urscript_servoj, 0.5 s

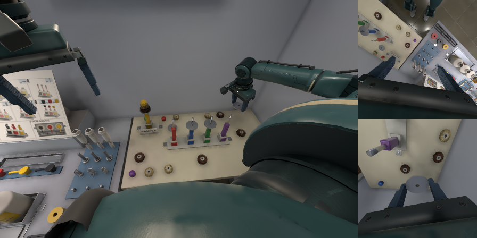R joints 21 86 -31 98 70 -84 109, 367 -557 188, -3 -25 -97, 99 -12 0, 56. L joints 118 22 -91 93 -63 98 -107, 414 49 448, 0 0 -100, 0 100 0, 110. Torso joints 493. Base. Head -31 47. Camera 97 -41 621, 58 -35 -73, -52 -85 0
servoj([0.3599, 1.4927, -0.5450, 1.7049, 1.2267, -1.4736, 1.8974]) # right
rq_move(125) # right
servoj([2.0644, 0.3858, -1.5924, 1.6315, -1.1012, 1.7039, -1.8690]) # left
rq_move(0) # left
set_torso([0.493])
set_base([0.000, 0.000, 0.0000])
set_head([-0.5473, 0.8220])

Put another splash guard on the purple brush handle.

servoj([0.4439, 1.5342, -0.4592, 2.0036, 1.3534, -1.7469, 2.3279]) # right
rq_move(161) # right
set_base([0.000, 0.000, -0.0001])
